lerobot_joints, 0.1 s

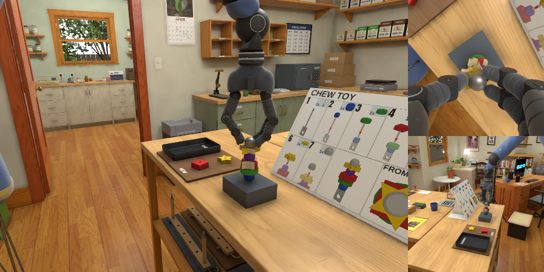R joints -12 143 -16 121 -35 28 -160, 545 -591 166, 0 0 -100, 41 -91 0, 21, tips 0 -23 177, 15 18 178, -15 23 178. Torso joints 630. Base. Camera -42 -854 354, 79 54 -28, 56 -83 -2
{"j1.pos": -11.8, "j2.pos": 143.2, "j3.pos": -16.4, "j4.pos": 121.4, "j5.pos": -35.3, "j6.pos": 28.3, "j7.pos": -160.1, "grip.pos": 14, "thumb_x.pos": 0.0, "thumb_y.pos": -22.7, "thumb_z.pos": 176.7, "index_x.pos": 15.2, "index_y.pos": 18.0, "index_z.pos": 177.9, "middle_x.pos": -15.2, "middle_y.pos": 23.3, "middle_z.pos": 178.2, "t1.pos": 630.3, "forward.pos": 0.0, "left.pos": 0.0, "turn_left.pos": 0.0}

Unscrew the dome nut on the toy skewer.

{"j1.pos": -11.1, "j2.pos": 141.0, "j3.pos": -14.6, "j4.pos": 121.1, "j5.pos": -38.9, "j6.pos": 28.0, "j7.pos": -141.5, "grip.pos": 20, "thumb_x.pos": 0.0, "thumb_y.pos": -27.7, "thumb_z.pos": 176.7, "index_x.pos": 15.2, "index_y.pos": 26.0, "index_z.pos": 177.9, "middle_x.pos": -15.2, "middle_y.pos": 26.7, "middle_z.pos": 178.3, "t1.pos": 630.1, "forward.pos": 0.1, "left.pos": 0.1, "turn_left.pos": 0.0}
